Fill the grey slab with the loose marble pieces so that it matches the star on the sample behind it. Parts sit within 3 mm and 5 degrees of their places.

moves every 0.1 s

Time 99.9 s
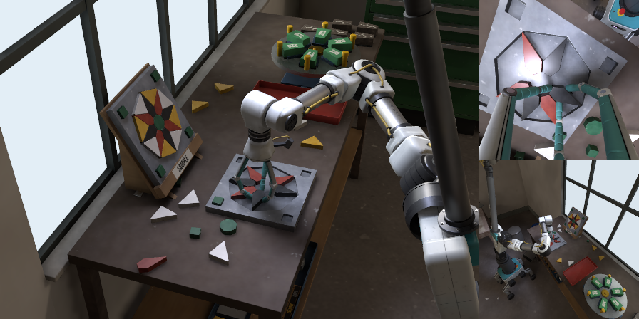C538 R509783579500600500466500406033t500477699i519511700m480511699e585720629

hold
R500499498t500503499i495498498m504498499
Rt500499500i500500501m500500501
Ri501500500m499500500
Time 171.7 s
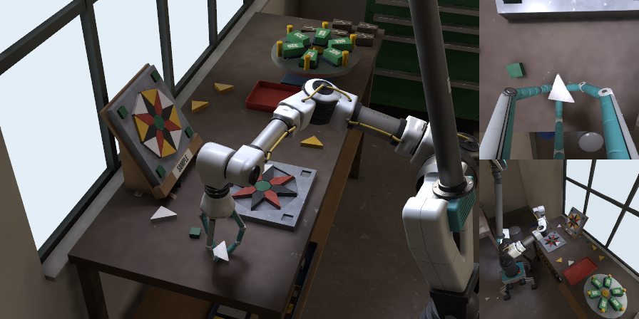C538 R482786528500600500564500423033t500477699i521512699m481511699e548714593

R501493499
R501487500501502500500
R503479503500508500500
R507475507500516500500
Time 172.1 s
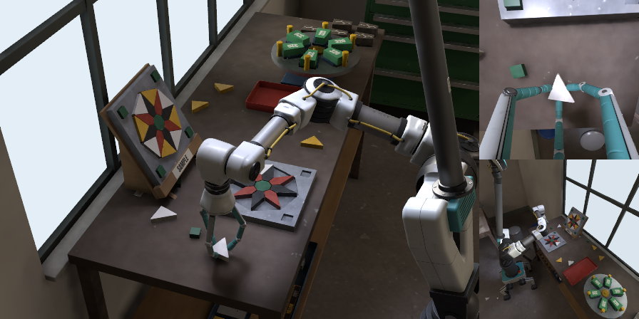C538 R482782528500600500561500420033t500477699i521512699m481511699e548713592

R514475516500524500500e512482516
R520479525500531500500e517480525
R525484531500536499500
R527490534500539499500
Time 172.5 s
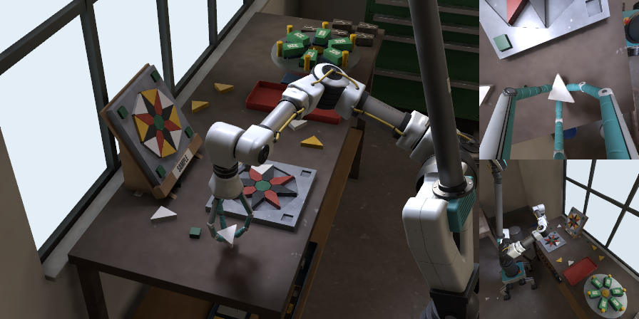C538 R488776536500600500531500405033t500477699i521512699m481511699e553706599

R527494534500540499500
R526497534500540500500e525489534
R526497533500540500500e526487531
R526498533500541500500
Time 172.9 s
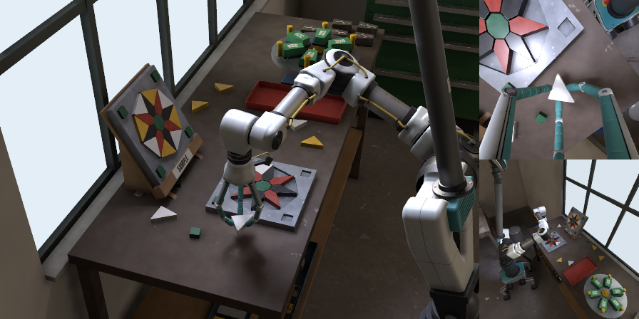C538 R496775547499600500488500401033t500477699i521512699m481511699e561702611

R526499533500541499500
R527499533500541499500
R527500534500540499500e531489528
R527499535501540500500e532488526
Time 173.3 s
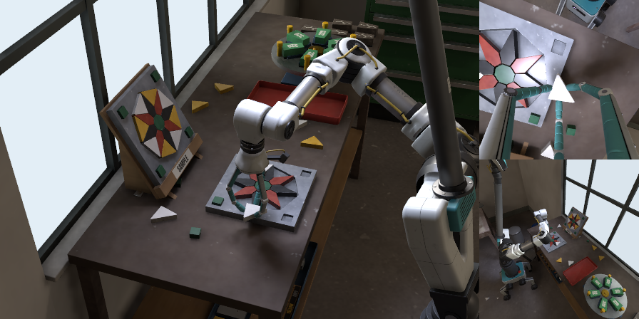C538 R504775558500600500446500416033t500477699i521512699m481511699e570699620

R527500534501537500500
R525501531500533500500
R520504524500526499500
R514505517500519499500
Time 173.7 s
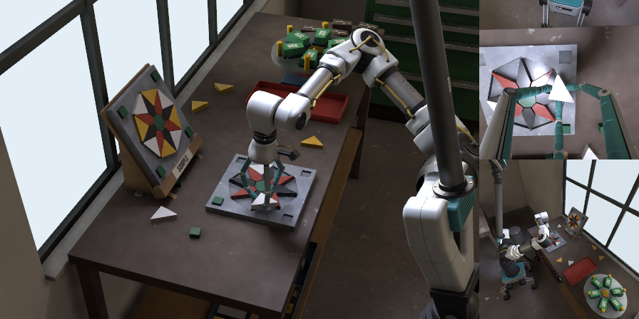C538 R512776568500600500421500439033t500477699i521512699m481511699e580696628

R508504509500512499500
R504502503
hold
hold
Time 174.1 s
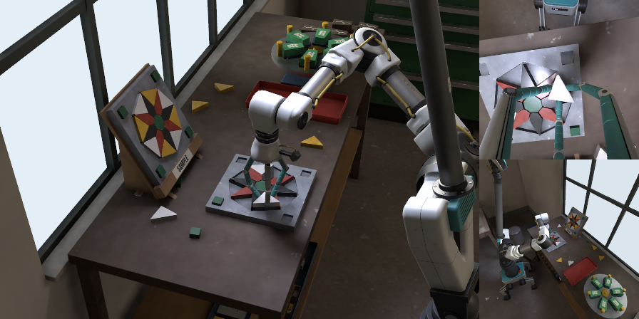C538 R513777570500600500416500445033t500477699i521512699m481511699e582696629

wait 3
Ri490496497m509496497
R499498498
hold
hold
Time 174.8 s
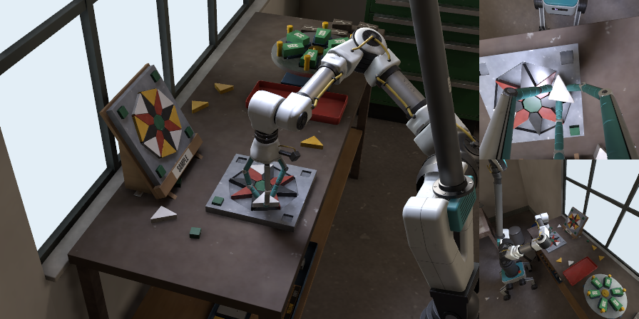C538 R513777570500600500416500445033t500478699i521512699m481511699e582696629

hold
R501499499
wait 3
R501500499501499501500
hold
R501501499
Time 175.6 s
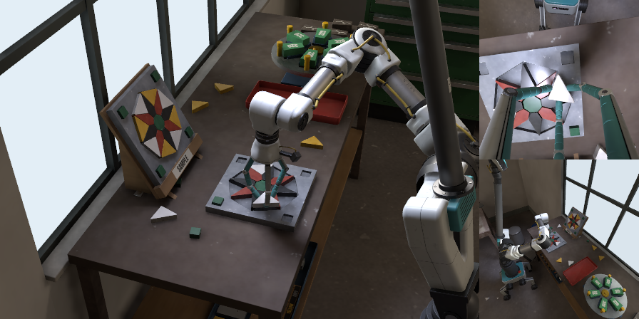C538 R513777570500600500417500445033t500478699i521513699m481511699e582696629

R500502499500500500500
R500503499
R500504500
R500505501
